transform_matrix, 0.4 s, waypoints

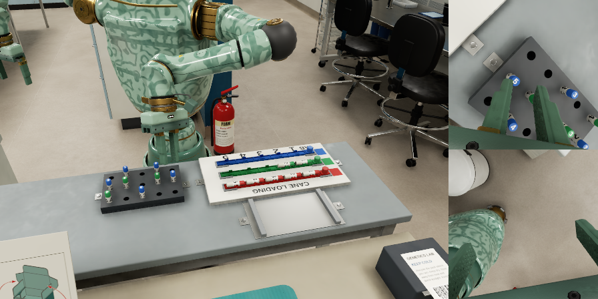R 319 -430 966, 0 0 -100, 0 -100 0, 110. L 488 289 940, 32 21 -92, 90 -38 22, 24. Base. Camera 1077 692 1457, -75 -32 -57, -39 92 0
right matrix: 1.000 -0.004 0.001 0.319 -0.004 -1.000 -0.005 -0.430 0.001 0.005 -1.000 0.966; gripper: 0.110
left matrix: 0.305 0.898 0.318 0.488 0.901 -0.380 0.208 0.289 0.308 0.223 -0.925 0.940; gripper: 0.024
base: 0.000 0.000 0.000

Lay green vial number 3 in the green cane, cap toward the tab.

right matrix: 1.000 -0.004 0.002 0.319 -0.004 -1.000 -0.004 -0.431 0.002 0.004 -1.000 0.966
left matrix: 0.501 0.749 0.434 0.547 0.623 -0.660 0.419 0.200 0.600 0.060 -0.797 0.927
